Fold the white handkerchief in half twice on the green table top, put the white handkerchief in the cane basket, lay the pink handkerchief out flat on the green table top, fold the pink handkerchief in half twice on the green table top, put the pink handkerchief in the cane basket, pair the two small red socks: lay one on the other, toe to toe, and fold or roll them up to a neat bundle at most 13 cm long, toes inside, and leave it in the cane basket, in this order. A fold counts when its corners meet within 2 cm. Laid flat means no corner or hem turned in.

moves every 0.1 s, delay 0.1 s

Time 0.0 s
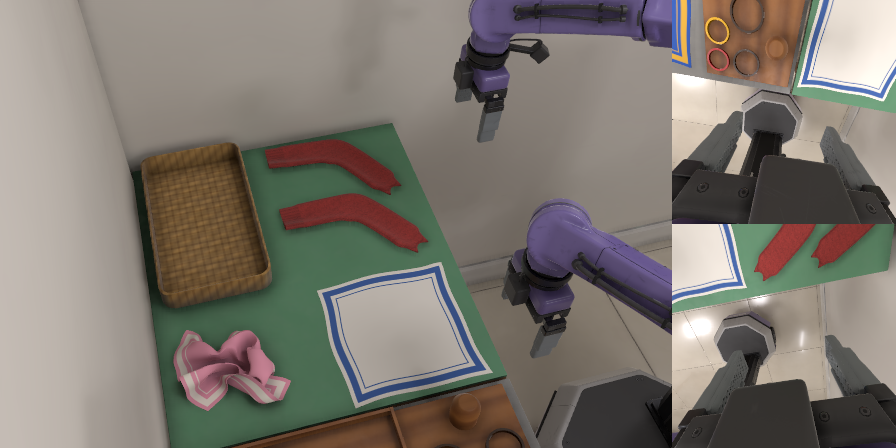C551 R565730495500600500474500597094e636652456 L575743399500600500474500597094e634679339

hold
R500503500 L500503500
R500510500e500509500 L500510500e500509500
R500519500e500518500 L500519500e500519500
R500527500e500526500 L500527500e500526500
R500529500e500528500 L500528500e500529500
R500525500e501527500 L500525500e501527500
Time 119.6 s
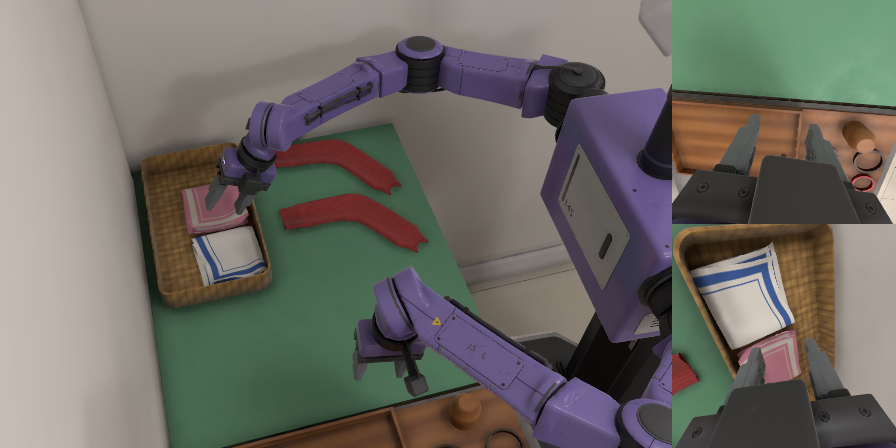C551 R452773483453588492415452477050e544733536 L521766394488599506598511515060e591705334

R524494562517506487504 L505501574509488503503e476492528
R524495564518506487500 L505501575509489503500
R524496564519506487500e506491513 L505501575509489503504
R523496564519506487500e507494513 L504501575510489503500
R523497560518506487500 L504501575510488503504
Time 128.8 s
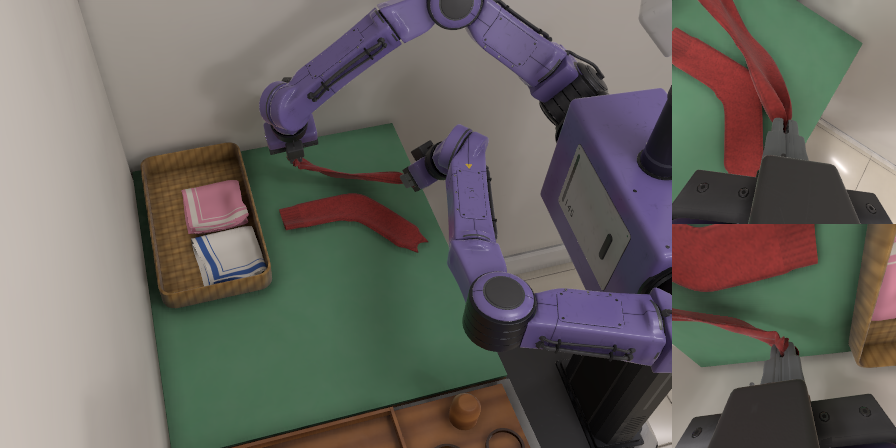C551 R485779517505595531403512479003e553689525 L541779502466584543578500562005e562728395

R503526462491499493500e485522491 L507527466496498497500e499507476
R498529467 L500530469e500512476
R496529470 L496530470e501515474
R495529471 L495529472
R495526474 L495526474
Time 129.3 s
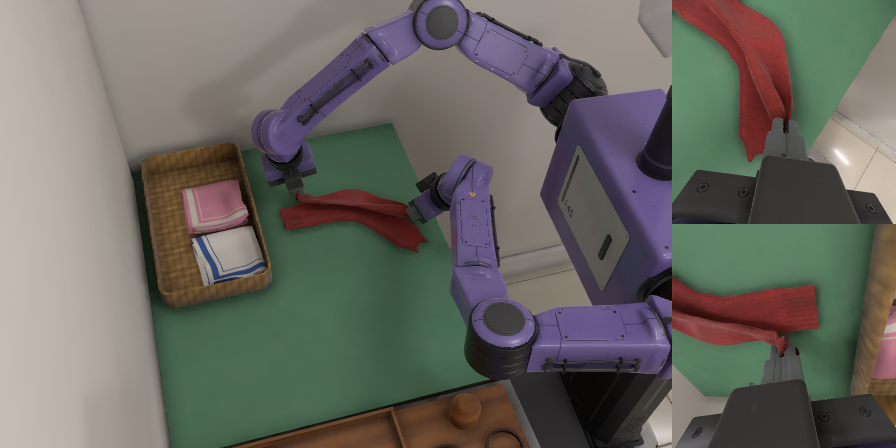C551 R485790503513597521404518476003e547697521 L543790489468586539577500564005e562731385

R496519481 L497519481
R498510489
L500504496499500500500
hold
R500500500
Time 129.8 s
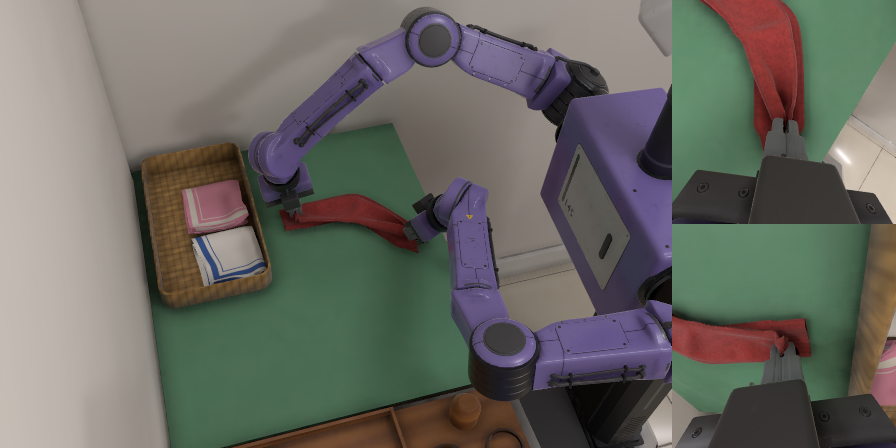C551 R484796497512597521404517476003e544701516 L542796483468587538577500564005e562734379

hold
R498500500500500500513 L499500500500500500523
R496500499
R494499499500500500520 L500499500500500500540
R493498498 L501498499500500500528
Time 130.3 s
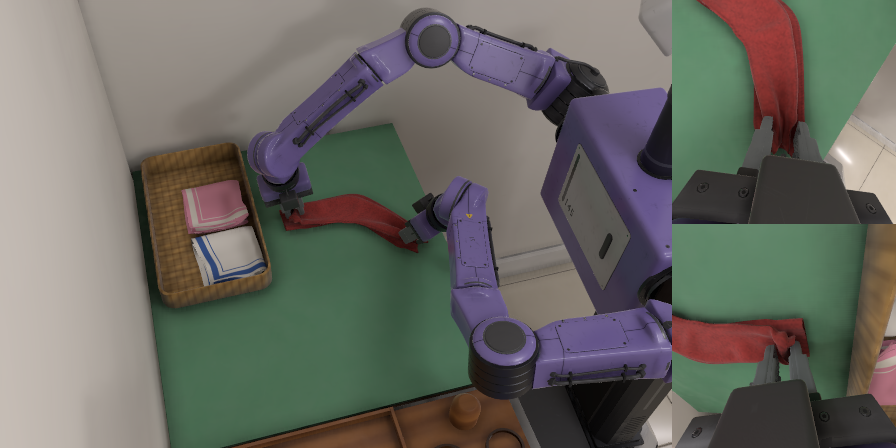C551 R483796497512597521404517476030e544702515 L542796483468587538577500564043e562734379

R491493498500500500503 L503493497500500500509
R490485497 L507486494
R492476497499501500500 L509479487499500499500e501487488
R497470497499503501500 L509474478498500498500e502484480
R507469497498505502505 L507473466496500496500
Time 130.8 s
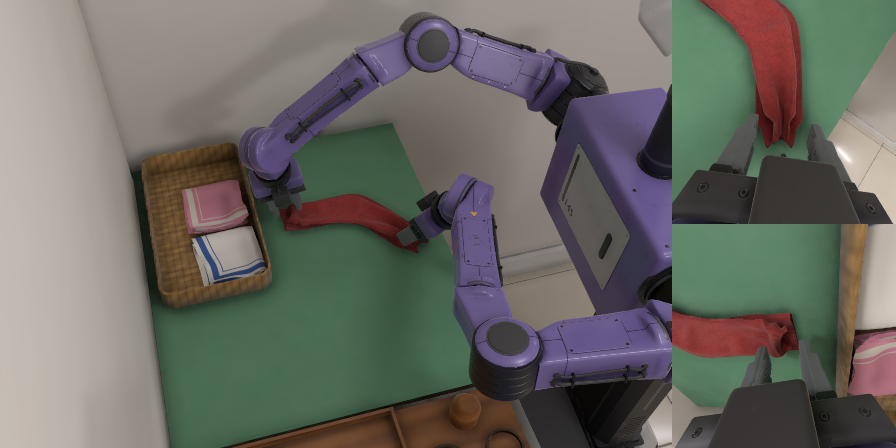C551 R480791496512597520404517477035e544703514 L544791481468587538577500564060e562731377

R518471496497508503500 L503474453493500494500e509478464
R527474497496511504504 L499476443490500492500e512476460
R532475497495513504500 L497477438489500491500e515477458
R535475497495514504504 L496477435488500490500e517478460
R536476497495514504500 L496478434488500490500e519479462
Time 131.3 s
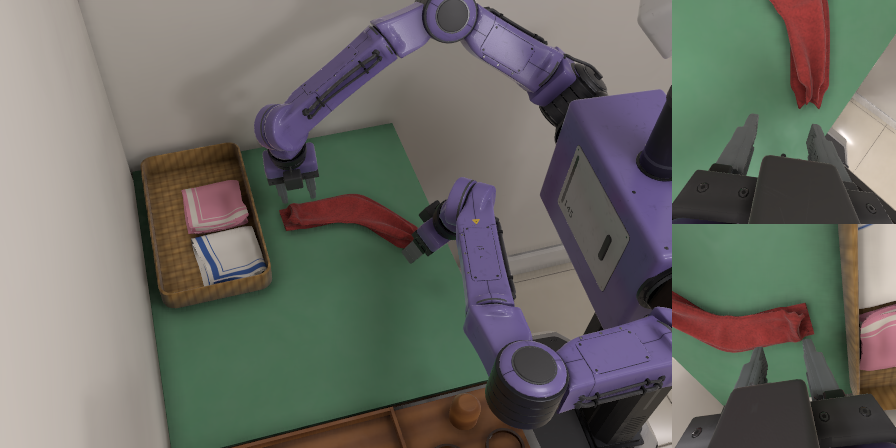C551 R488780494509599514401511488048e550692519 L544781461476593529577500564060e566723364

R536477497495514504504 L496478434488500490500e521480463
R536477497495514504500 L495477434488500490500e522481466
R536477497495514504504 L496477434488500490500e523482468
R536477497495514504500 L496477433488500490500e523483472
R536477497495514504504 L496478433488500490500e523483475
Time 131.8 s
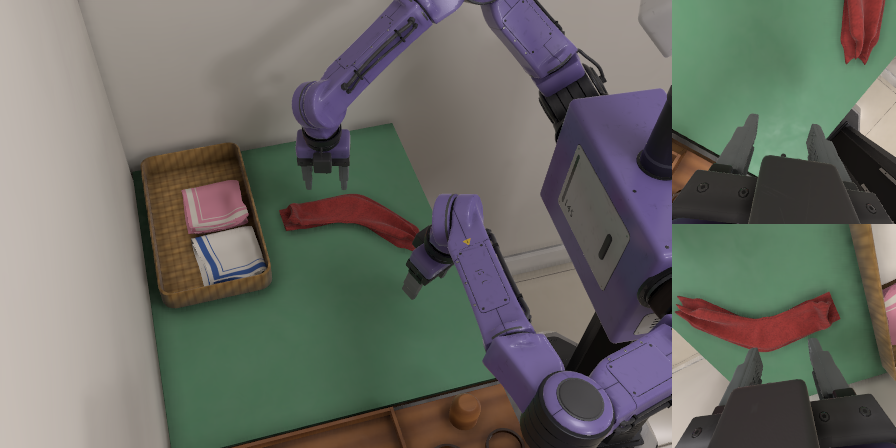C551 R502770493505600506400504507056e562678527 L543772435488598514577500564060e574716349

R536477497495514504500 L495478433488500490500e523483478
R530481498496511504500 L496481444489500491500e518486484
R520488499497507502500 L498487464
L499494482
hold
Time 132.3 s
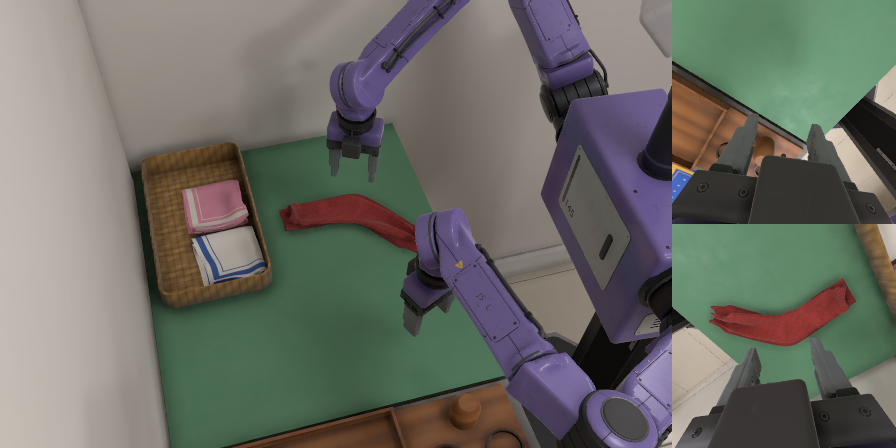C551 R513763492499600500402499522060e576670533 L542765414499600501577500564060e582710340

R500500500
hold
hold
hold
hold
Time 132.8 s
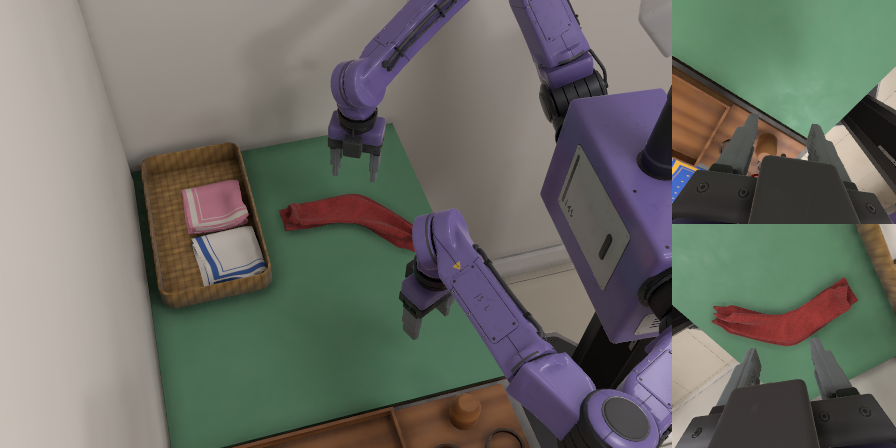C551 R514763492500600500402500522060e577670533 L541765413500600500577500564060e583710340

R500500499
hold
hold
R517513493501508501500
R533526487501515502500
R547538482501521502500
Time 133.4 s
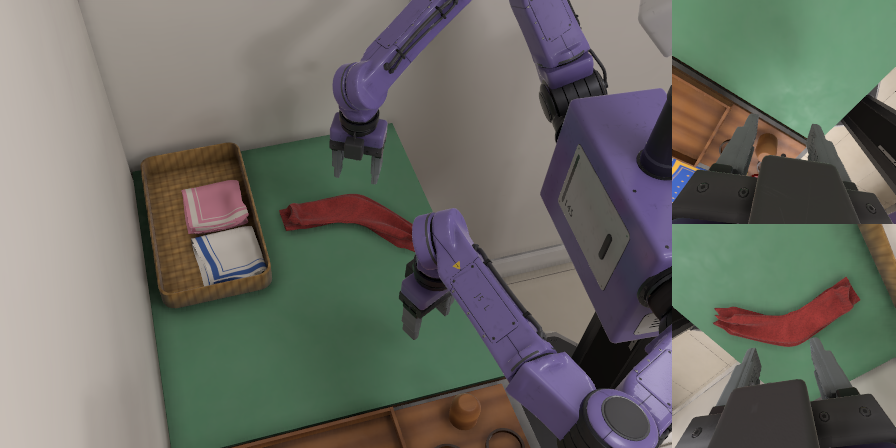C551 R516765491500600500403500526060e577670533 L541765413500600500577500564060e583710340

R552541480501523503500
R554543480501523502500
R552543480501523502500
R547543483501520502500
R538543486501517502500
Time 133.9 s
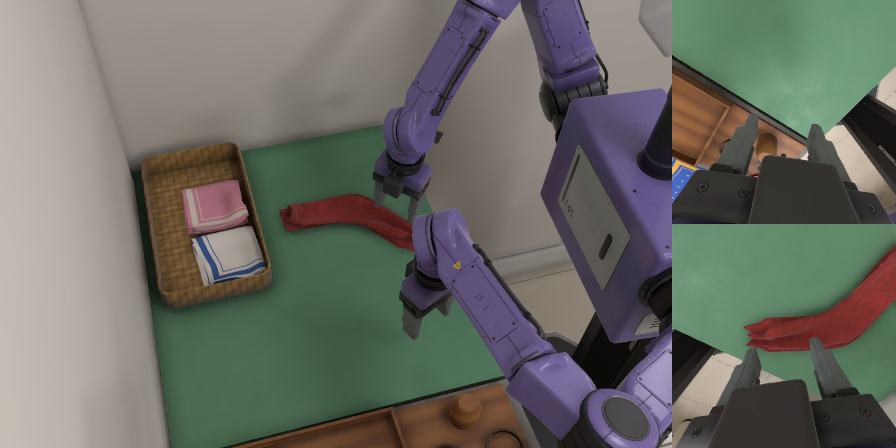C551 R536781483496600503416496554060e581664519 L541765413500600500577500564060e583710340

R526542491500511501500
R514540494
R506533498
R502525499
R501515500
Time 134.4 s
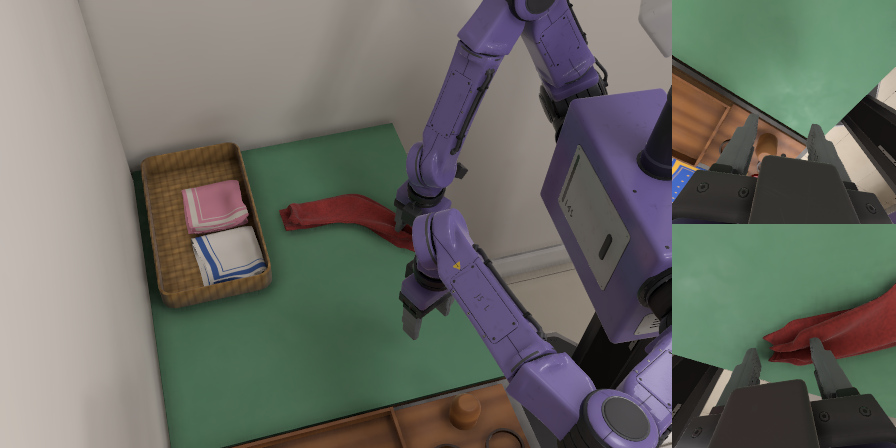C551 R544797480496600504423494564060e576666501 L541765413500600500577500564060e583709340

hold
hold
hold
hold
R498501502500500500500
R496501504501501501489
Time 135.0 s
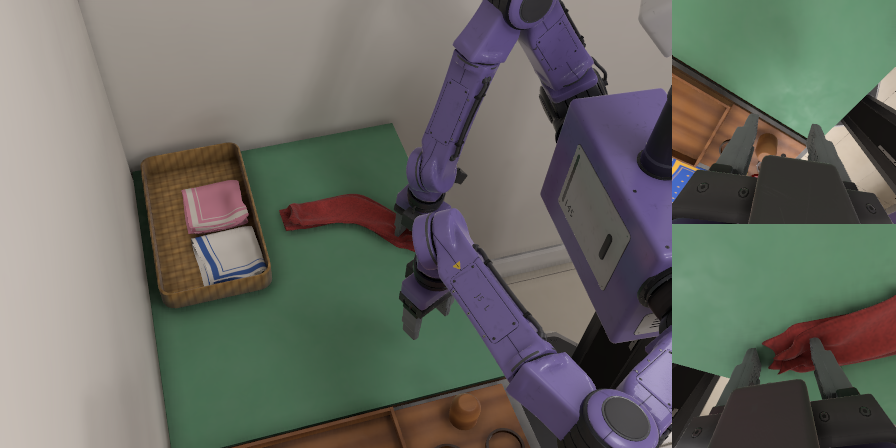C551 R544799480495600503423494564060e574667499 L541765413500600500577500564060e583710340

R493501506502501502500
R492501507502500502486
R492501507503500503500
R492501507504500504490
R492501507506500506490
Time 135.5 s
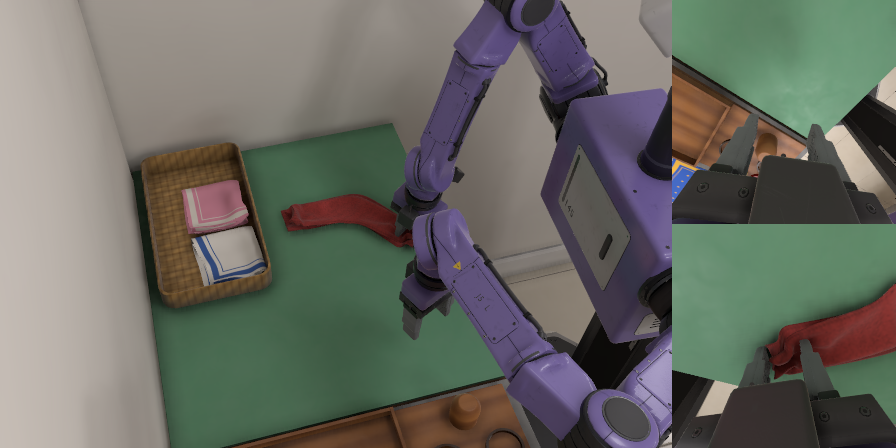C551 R542799482492600506424490564028e574667497 L541765413500600500577500564060e583710340

R493501506506500508485
R493502506505500507500
R493502506503500504481
hold
hold
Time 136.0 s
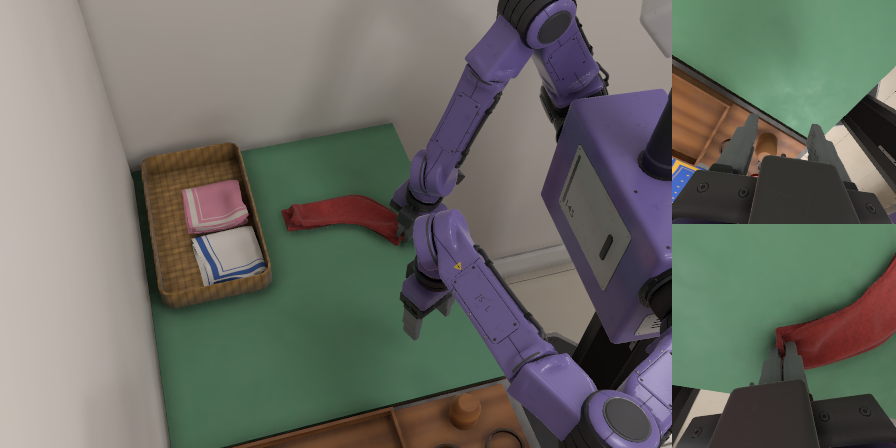C551 R539799484485598512425480563006e578668488 L541765413500600500577500564060e583710340

hold
hold
hold
R495487502499493495500
R490472504498486491500e494490566
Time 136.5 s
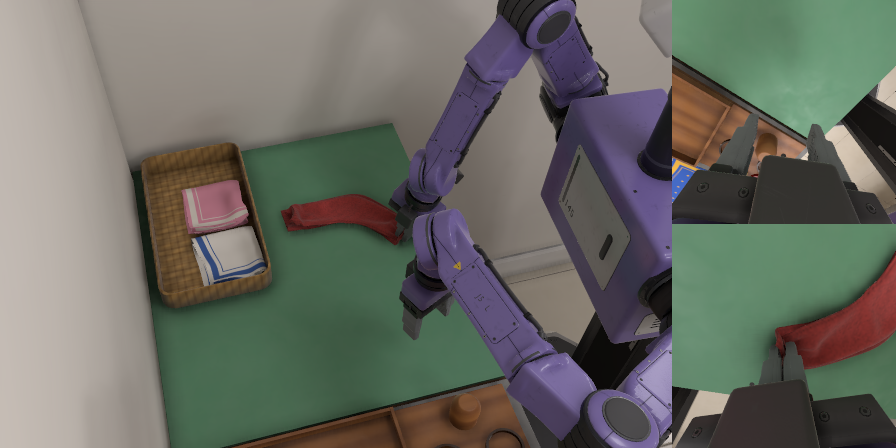C551 R539799484485598512425480563006e578668488 L541765413500600500577500564060e583710340

R482461506497481487500
R478459509497480486500
R472462511497479485500
R467467512497479485500
R461474514497479485500
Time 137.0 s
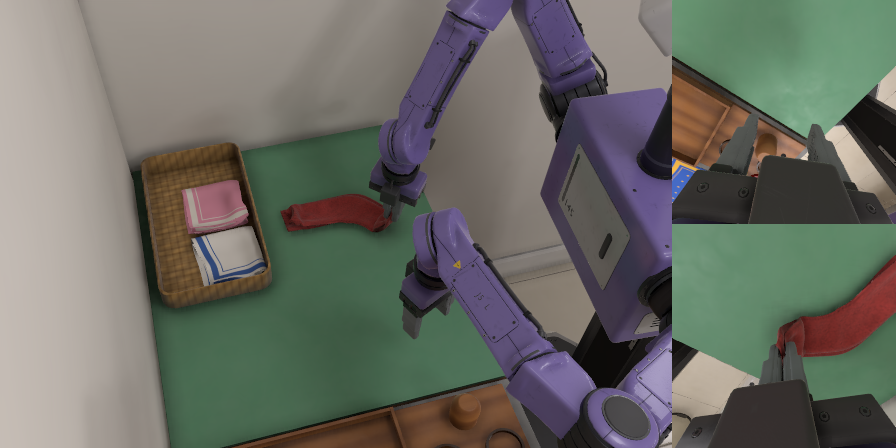C551 R531785487499600506410497543006e575666516 L541765413500600500577500564060e583710340

R457481515497479485500
R455490517497479485500
R454498517497479485500
R455508516497479485500 L500500500
R457516515496478485500
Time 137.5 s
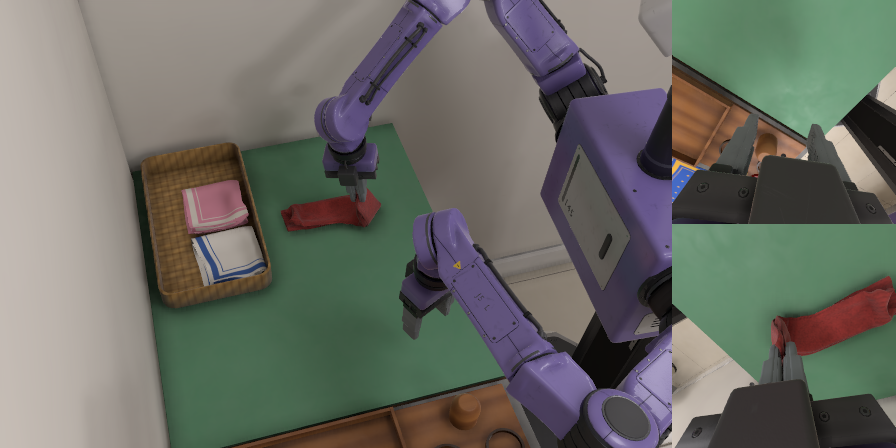C551 R514779493519598505403518515006e564677528 L541765413500600500577500564060e583709340

R463524513496478485500
R470529511496479486500
R479533508496480487500
R486532505497482489500
R492523502498487492500
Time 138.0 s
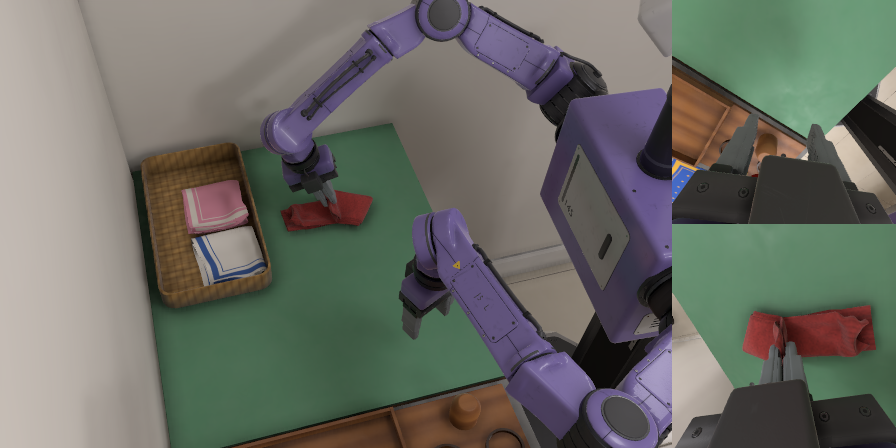C551 R501789498537593508408538486006e549695525 L541765413500600500577500564060e583709340

R496513501
hold
hold
hold
hold
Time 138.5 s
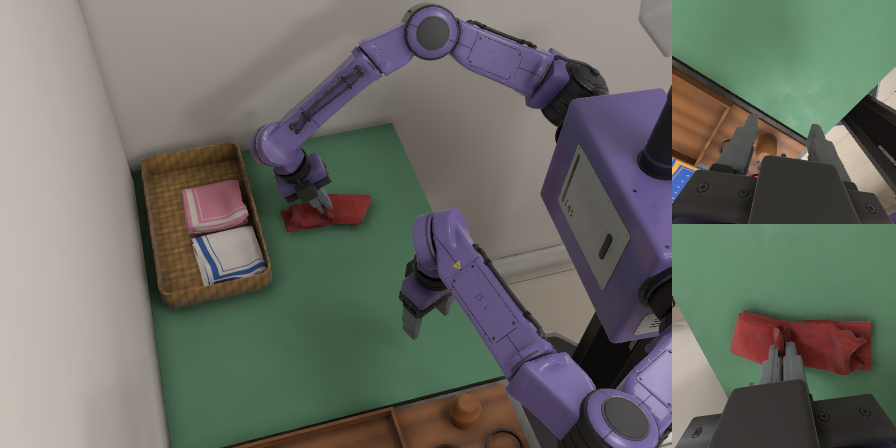C551 R500794498541591510412542478006e545703522 L541765413500600500577500564060e583709340

hold
R498500499500500500511
R496500498500500500528
R493498498
R491495498
R487487497
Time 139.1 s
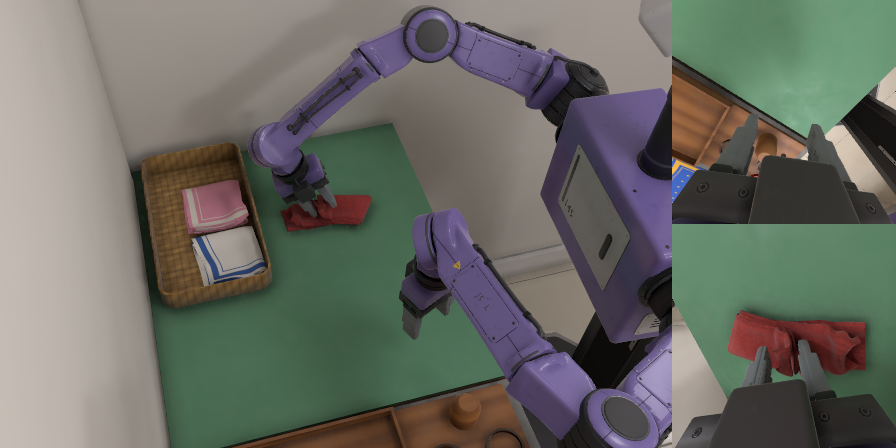C551 R498793498541591510412542478034e544704521 L541765413500600500577500564060e583709340

R484478495499500502509
R481473493498500510500
R479472492496500519512
R478474490493500530500e524463528
R478478489491500536500
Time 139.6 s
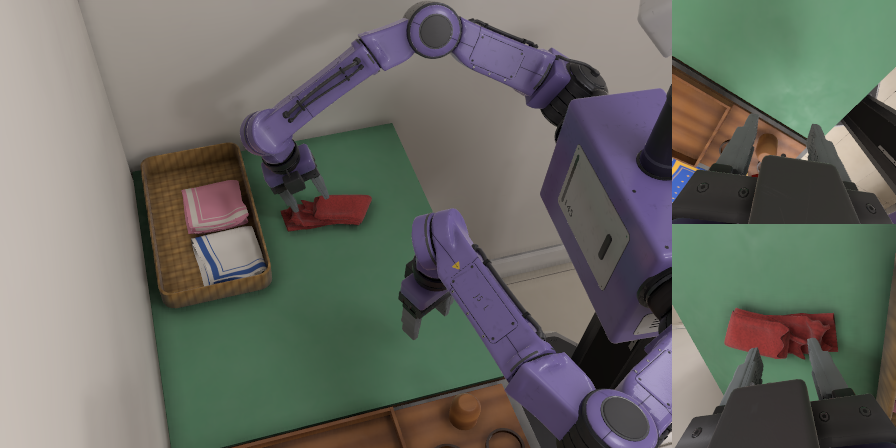C551 R491785495530595508408531477055e545701520 L541765413500600500577500564060e583709340

R484484491492500530500
R491490494
hold
hold
hold
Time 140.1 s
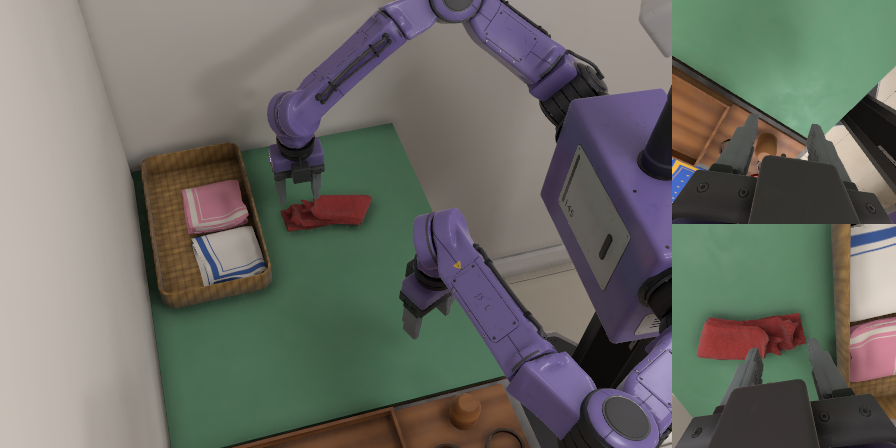C551 R486780493500600500403500476055e553690529 L541765413500600500577500564060e583710340

hold
R489517501501500496497
R479534501501500493500
R479547501502500493500
R486548500
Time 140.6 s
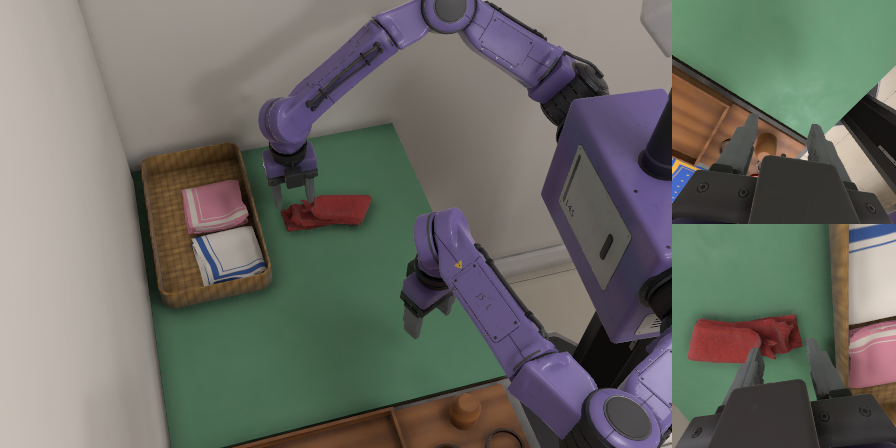C551 R483786493504600501403504476052e550694527 L542765413500600500577500564060e583710340

R494540500
R499529500500500500500
R501517500
hold
hold
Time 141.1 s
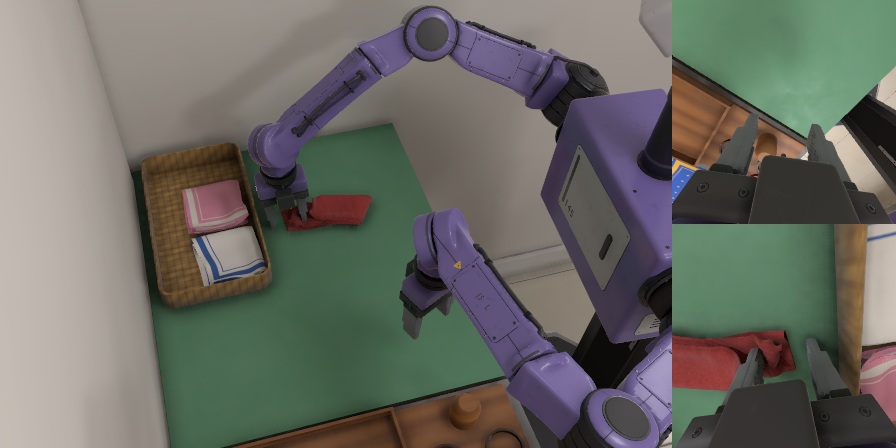C551 R480799493507600502403507476052e544704522 L541765413500600500577500564060e583710340

hold
hold
R502502501500500499500
R505502501500500498490
R507501502501500497500
R508501502501500497489
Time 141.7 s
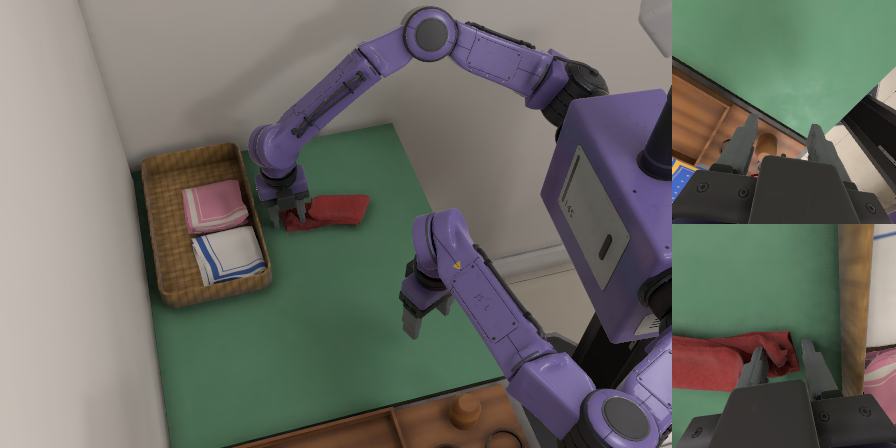C551 R481799493508600502403508476042e544705522 L541765413500600500577500564060e583710340

R508501502501500495500
R508502502501500494490
R508501502502500492500
R508502502502500491490
R507502501
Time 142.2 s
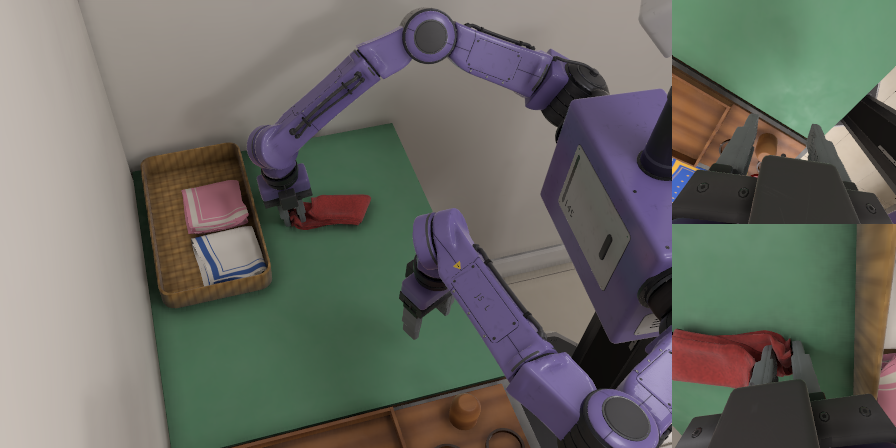C551 R484799494514599503404515476021e544705522 L541765413500600500577500564060e583710340

R505502501501500496494
R503502501501500498494
hold
hold
hold
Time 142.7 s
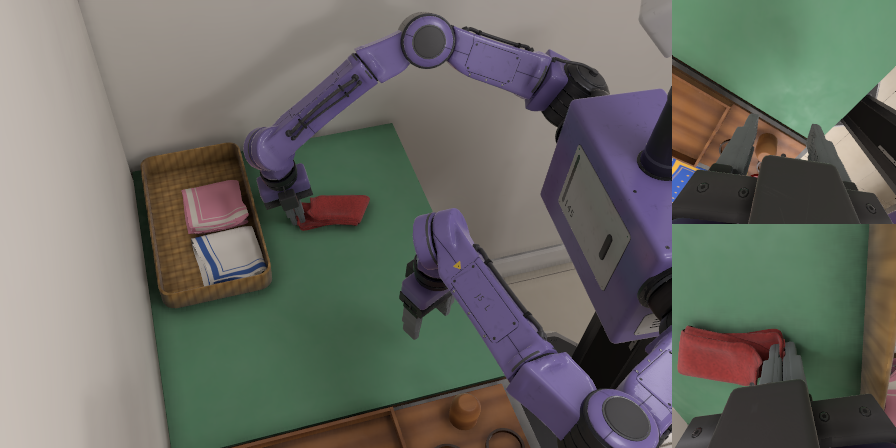C551 R486799494520598505405521477005e543707520 L541765413500600500577500564060e583710340

R501502501500500500490
hold
hold
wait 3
R504490502499500503500
R508478503498500506500
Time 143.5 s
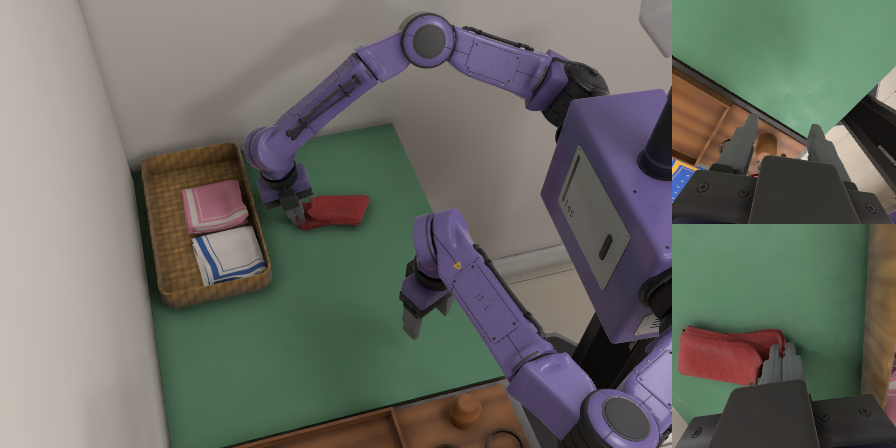C551 R486799494520598505405521477005e543706520 L541765413500600500577500564060e583710340

R514468504497500509500
R519464504497500510500e526461529
R524467505498500510500e530463531
R528472506498500510500
R532479508498499510500
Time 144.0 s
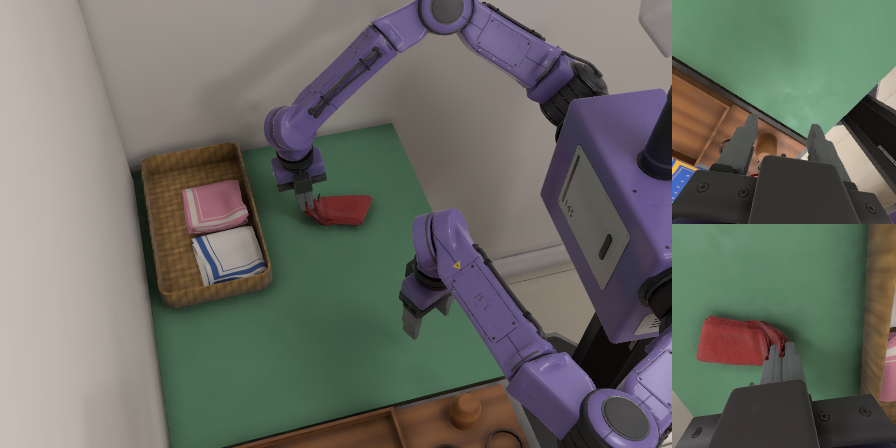C551 R491788496509600502403509476005e551694529 L541765413500600500577500564060e583710340

R536485509497500510500
R538493509497499510500
R539501509497500511500
R536511508497500511500
R532519507497500511500
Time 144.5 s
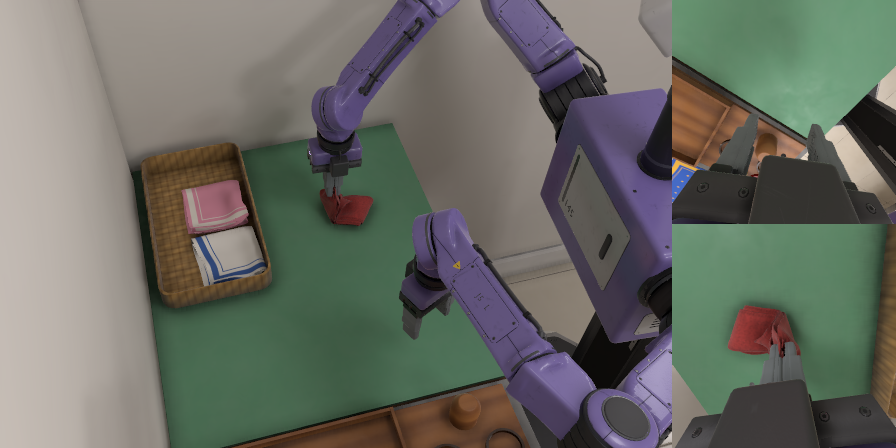C551 R503783499496600499403496476005e565683541 L541765413500600500577500564060e583710340

R525525505497500511500
R518527504497500511500e506494500
R511520502
hold
R503504500
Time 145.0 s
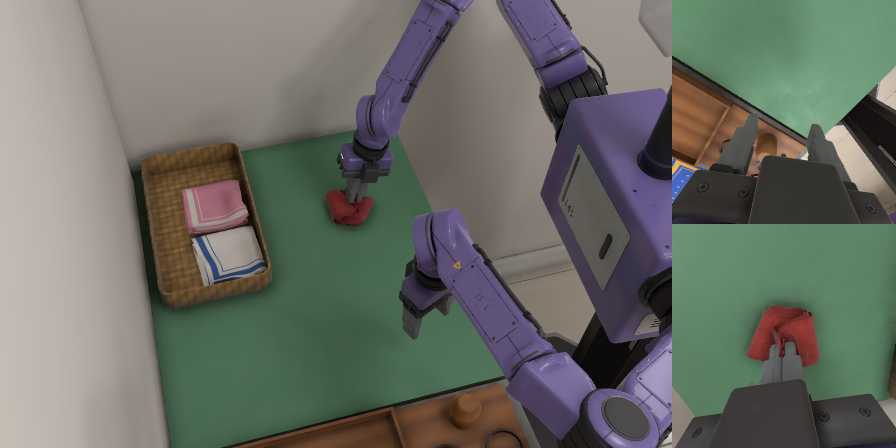C551 R514792502480598495405479477005e571679544 L541765413500600500577500564060e583709340

hold
hold
hold
R501500500500500501511
R503500501500500501527
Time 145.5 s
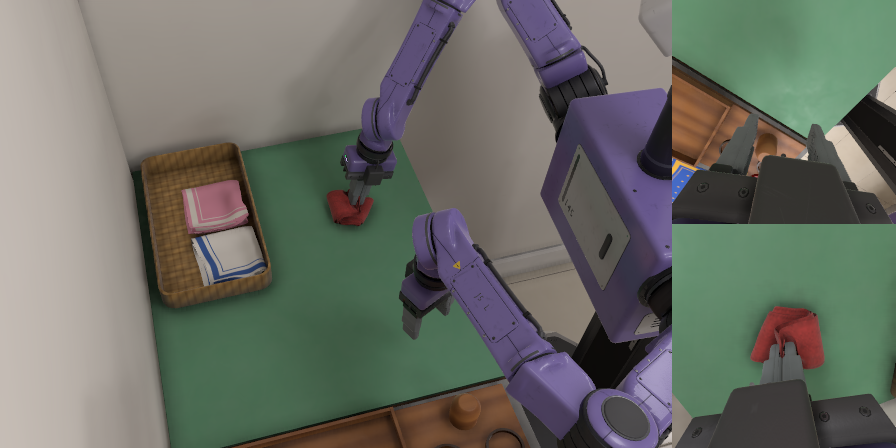C551 R515793502479598495405478477005e571679543 L541765413500600500577500564060e583709340

R506498501
R507494502
R510485502
R511477503500501500505
R510471503499505499500
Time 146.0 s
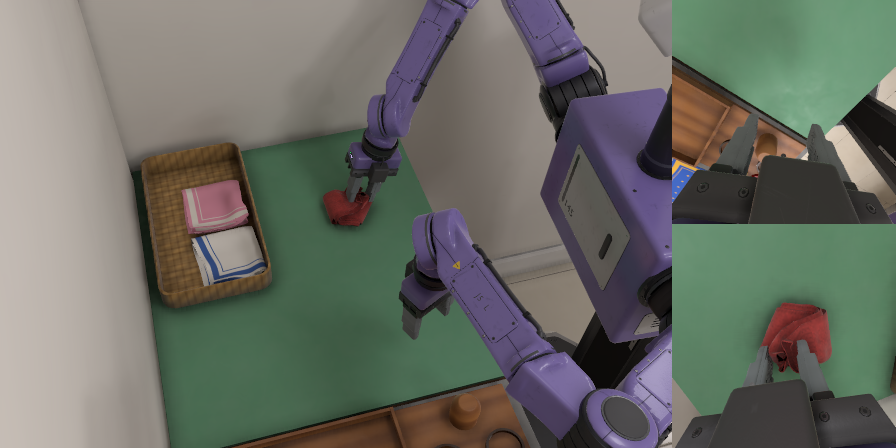C551 R517791502478597495405477477032e573677544 L541765413500600500577500564060e583709340

R508470502498512498514
R503473500495523497500
R498477499494532496515e512488490
R494481498492540496500e507487484
R491484498492544496514e503487481
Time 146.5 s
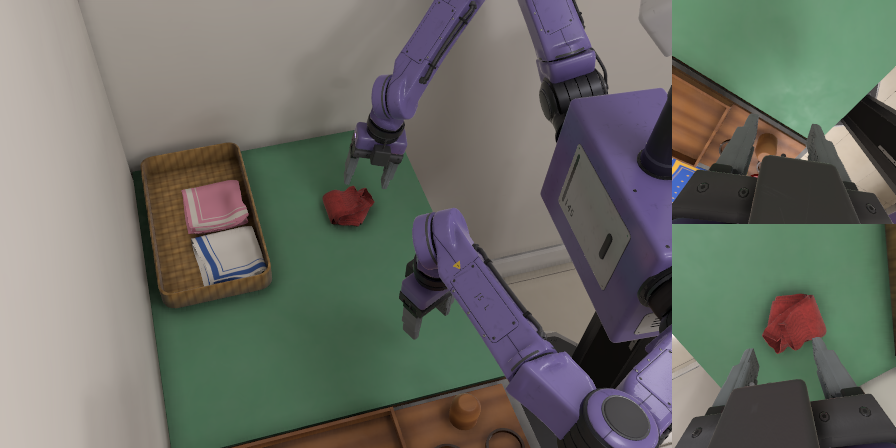C551 R519779503479598495402479503066e582673545 L541765413500600500577500564060e583709340

R490485498491546496500
R490485497491546496514
R490485497491546496500
R491486497491544496500
R493490498494532497500
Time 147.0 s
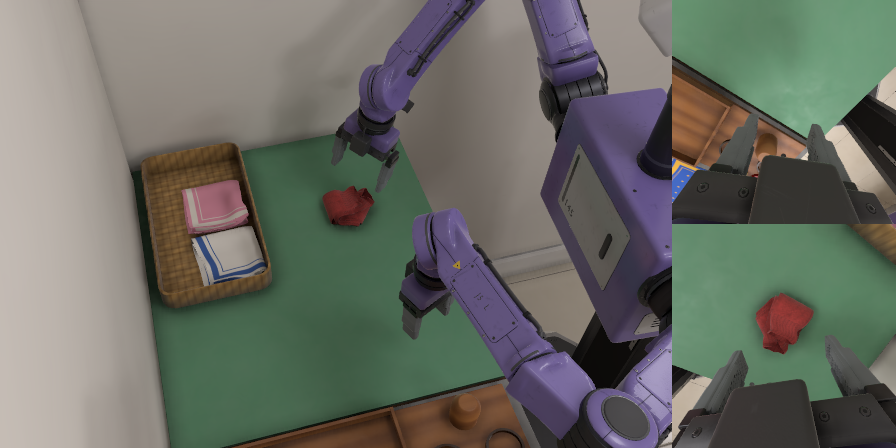C551 R516774502481598496419487557094e583668536 L541765413500600500577500564060e583709340

R496494499496518498500
hold
hold
hold
hold
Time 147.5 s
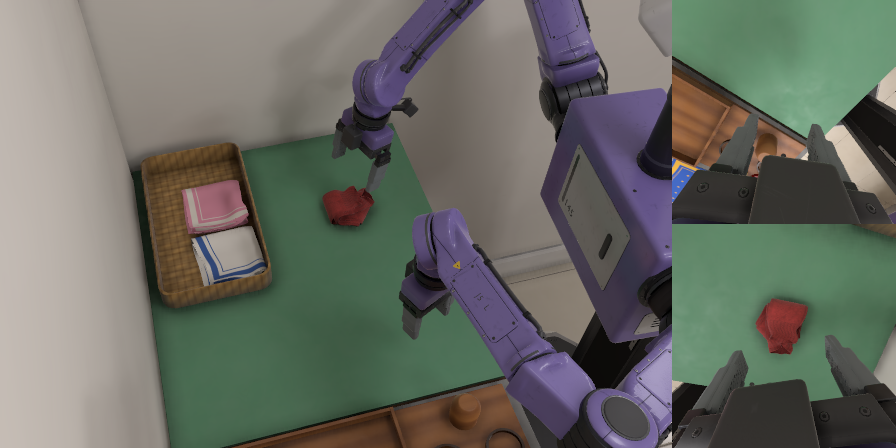C551 R514771501483598495438493578094e583666532 L541765413500600500577500564060e583709340

R496511497496513505500
R493521495491525510500
R491531494488532513500
R491534494488530513500
R493536495490523510500
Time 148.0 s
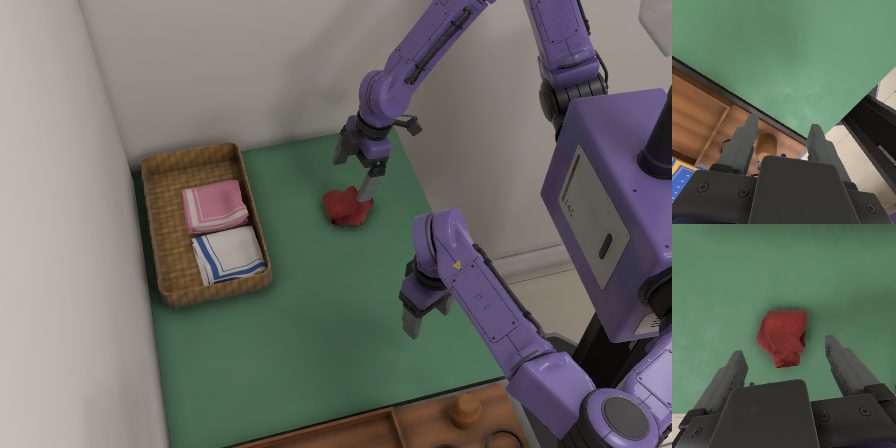C551 R512778500472596492459496591094e582665527 L541765413500600500577500564060e583709340

R496538497493515507500
R498540498496508504500
R500540499
R500534500
R500526500
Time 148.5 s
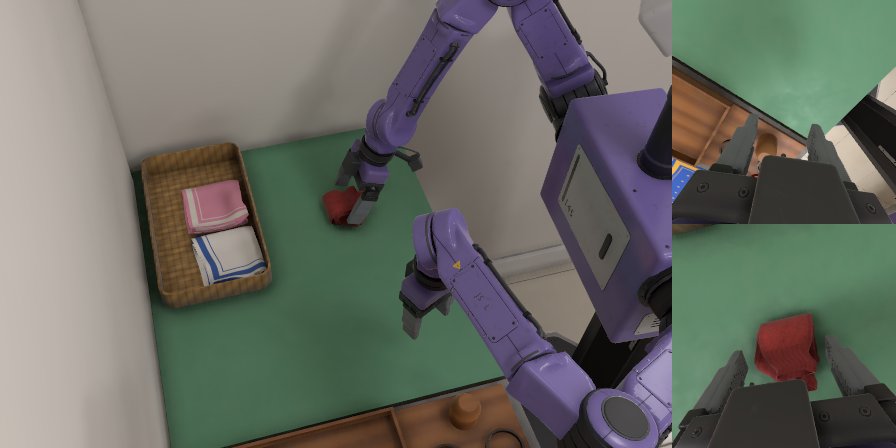C551 R510792499464593490475500597094e571668514 L541765413500600500577500564060e583709340

R500515500
hold
hold
hold
R500500500500501500475
R500500500500501500460
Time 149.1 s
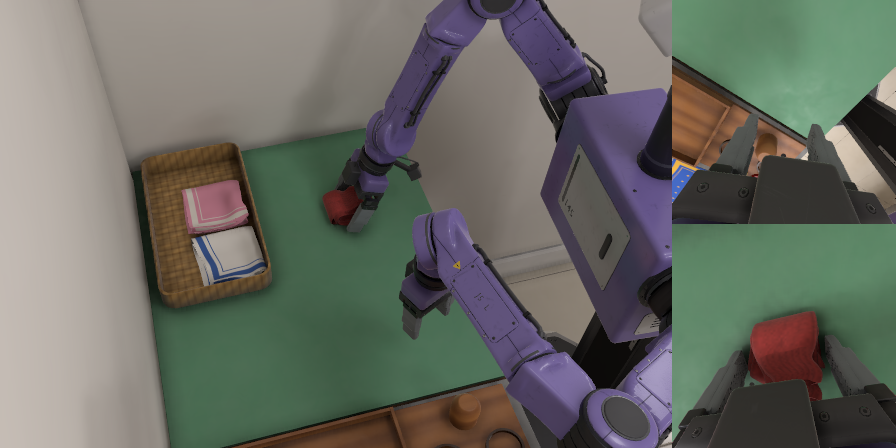C551 R510798499464593490476500597094e566672511 L541765413500600500577500564060e583709340

R500500500500501500460
R500500500500501500490
R500500500500501500490
R500500500499501500490
R500500500500500500490
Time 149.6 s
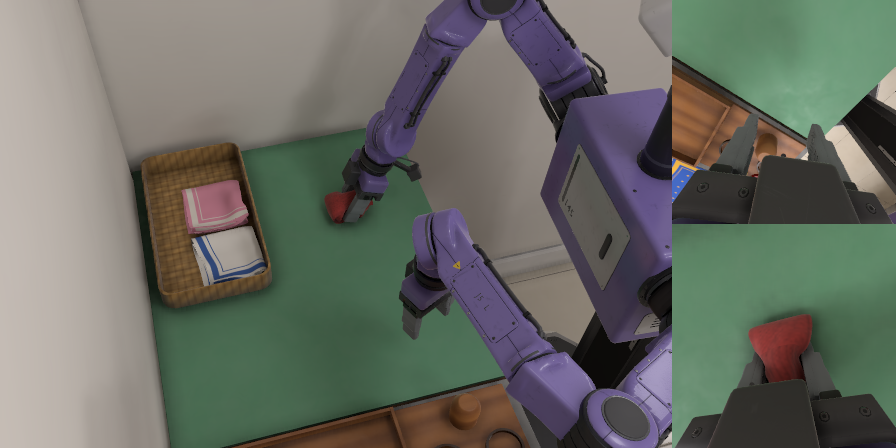C551 R510798499463593491477500597035e566672510 L541765413500600500577500564060e583709340

R500500500500500500490
R501500500501499500490
R501498500501499500490
R500487500
R499475501500499500500
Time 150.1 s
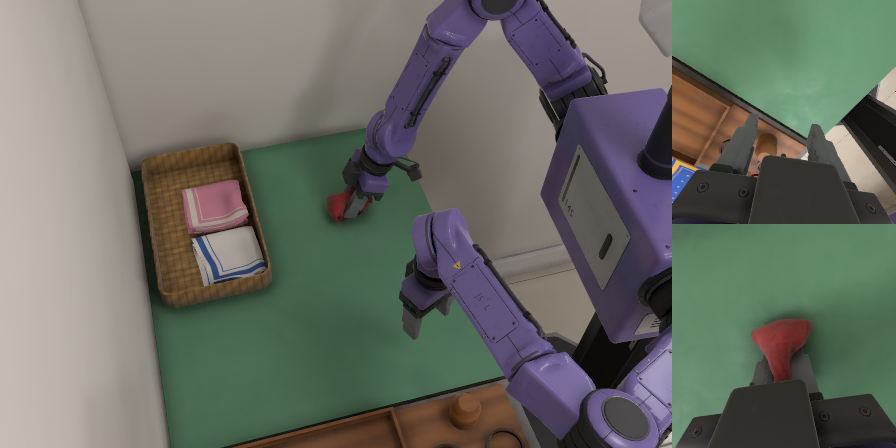C551 R510798499463593491477500597019e566671510 L541765413500600500577500564060e583709340

R498476500
R499484500
hold
hold
hold
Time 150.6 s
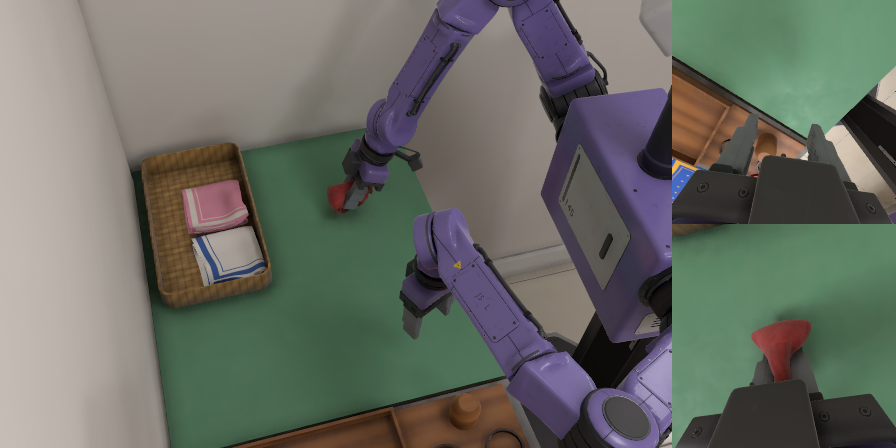C551 R510791499463593491476500597018e572668514 L541765413500600500577500564060e583709340

hold
hold
hold
hold
hold
hold
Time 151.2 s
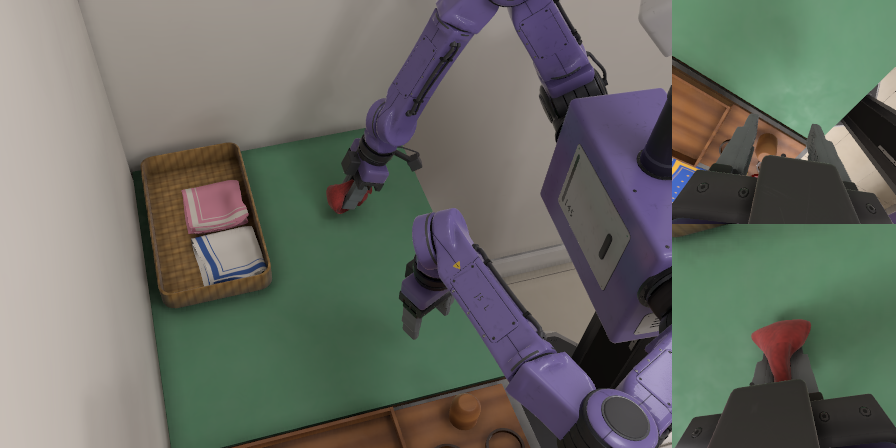C551 R510791499463593491476500597018e572668514 L541765413500600500577500564060e583709340

hold
R495486501
R488473503500500500496
R472464508
R457463513
R444465517
R437468519
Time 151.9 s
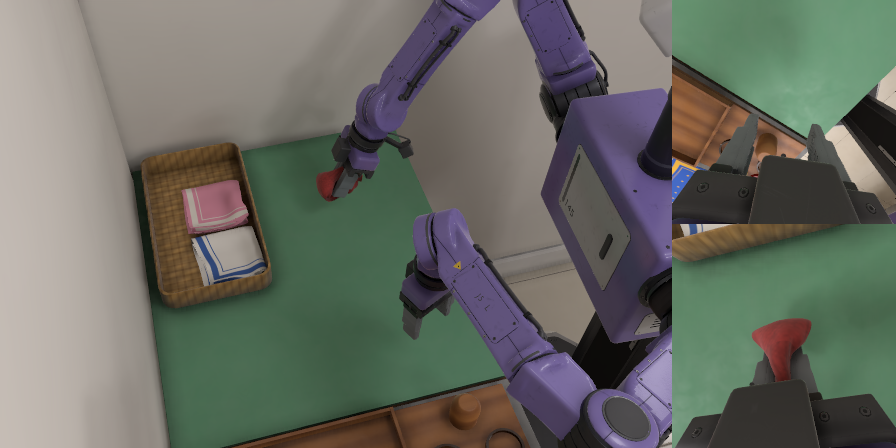C551 R503782501463593491476500597018e575667521 L541765413500600500577500564060e583709340

R435472520500500502500
R434477521501500503500
R432484522501500505500
R430490523501500507500
R429496523501500508500
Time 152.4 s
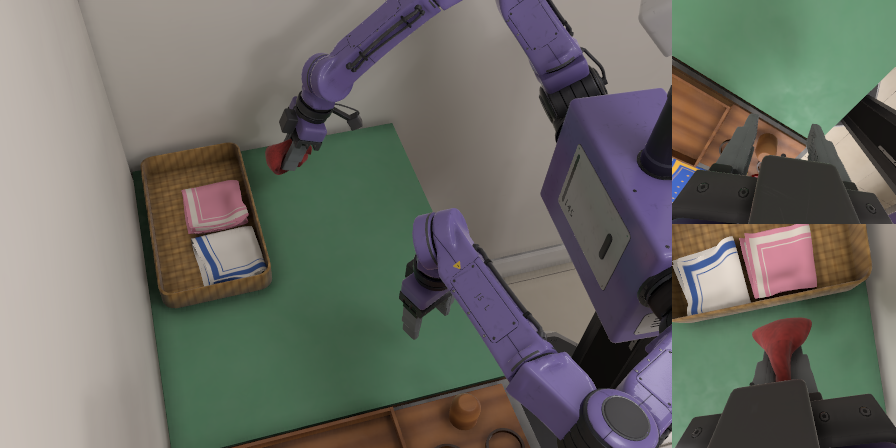C551 R478771508462592491475499597018e567675529 L541765413500600500577500564060e583709340

R429500524502500509500
R431503523502500510500
R434505521502500510500
R444511518501500508500
R454517514501500507500
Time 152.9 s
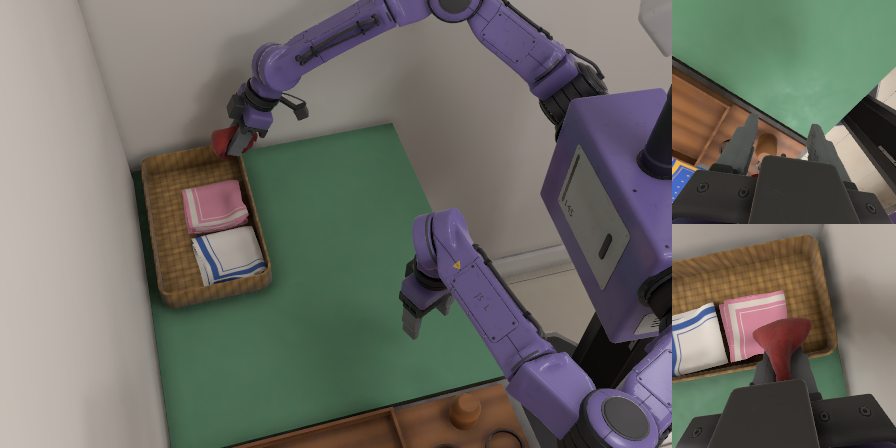C551 R453771517454588492475496597017e553691530 L541765413500600500577500564060e583709340

R469526509
R480532504
R489537500
R493539498
R495540497
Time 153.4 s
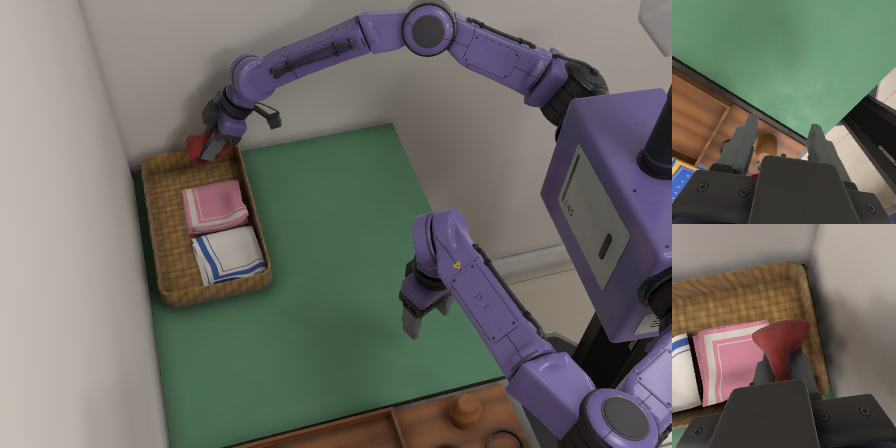C551 R437781522448585493476493597017e545706528 L541765413500600500577500564060e583709340

R495539497
R497528498
R498516499
hold
hold
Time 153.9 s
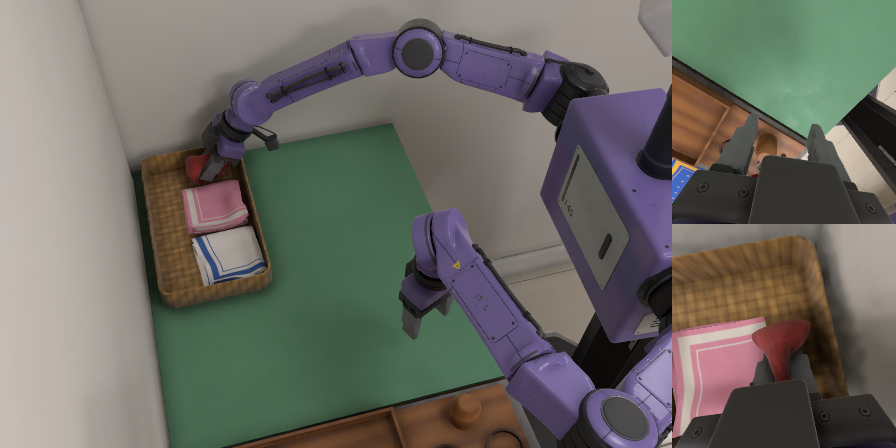C551 R435794521448585493476493597017e542716526 L541765413500600500577500564060e583709340

hold
hold
hold
R500500500500500500516
R501499500
hold
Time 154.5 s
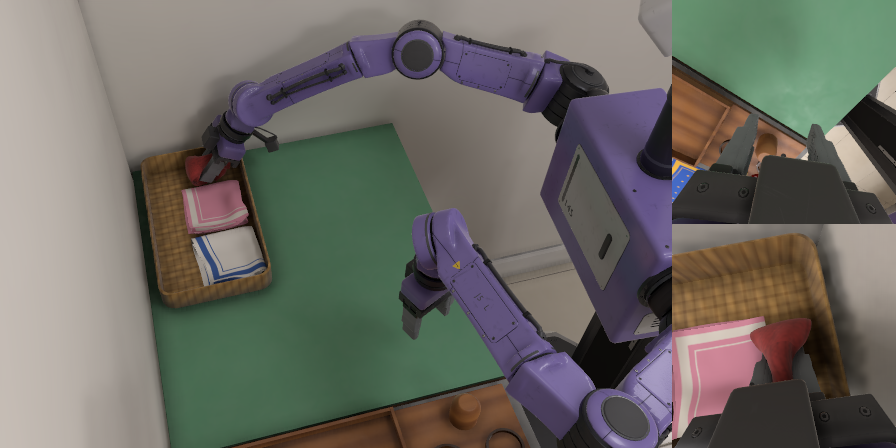C551 R435794521448585493476493597021e542716526 L541765413500600500577500564060e583709340

hold
R500499500500500501518
hold
R500497500
R505486501
